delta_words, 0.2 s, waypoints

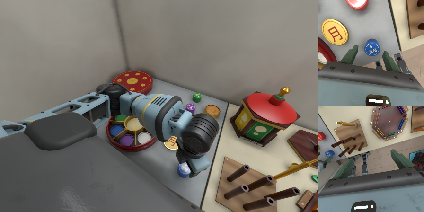R 402 258 -6, 0 100 1, 83 1 -56, 110. L 98 472 169, 0 100 2, 36 2 -93, 72. Base. Head 34 46. Camera 540, 0 72 69, 100 0 0

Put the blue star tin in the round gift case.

L left 1 down 6 near 3 E499500
